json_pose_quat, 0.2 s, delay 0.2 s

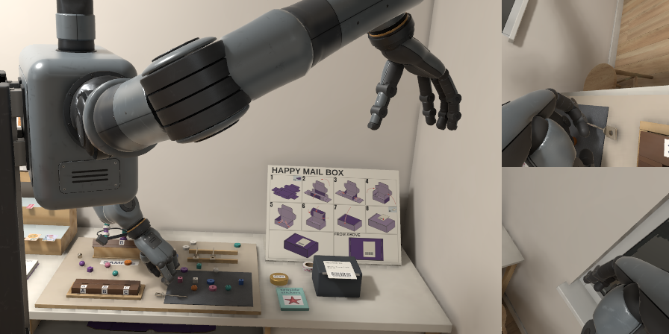R 498 -346 607, 0 0 -100, 100 0 0, 96, tips 17 -13 122, 29 106 123, 6 107 125, -18 107 121. L 289 291 54, 30 24 -92, -49 87 7, 6, tips 18 -31 108, 25 -62 109, 6 -44 75, -13 -40 66. Base. Camera -92 -1062 782, 40 87 -28, 91 -40 5
{"right": {"position": [0.498, -0.346, 0.607], "rotation": [0.000, -0.707, -0.707, 0.000], "gripper": 0.096, "thumb": [0.017, -0.013, 0.122], "index": [0.029, 0.106, 0.123], "middle": [0.006, 0.107, 0.125], "ring": [-0.018, 0.107, 0.121]}, "left": {"position": [0.289, 0.291, 0.054], "rotation": [0.177, -0.243, 0.950, 0.081], "gripper": 0.006, "thumb": [0.018, -0.031, 0.108], "index": [0.025, -0.062, 0.109], "middle": [0.006, -0.044, 0.075], "ring": [-0.013, -0.040, 0.066]}, "base": [0.000, 0.000, 0.000]}

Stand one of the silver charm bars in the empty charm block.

{"left": {"position": [0.301, 0.275, 0.045], "rotation": [0.066, -0.147, 0.986, 0.044], "ring": [-0.013, -0.041, 0.067]}}
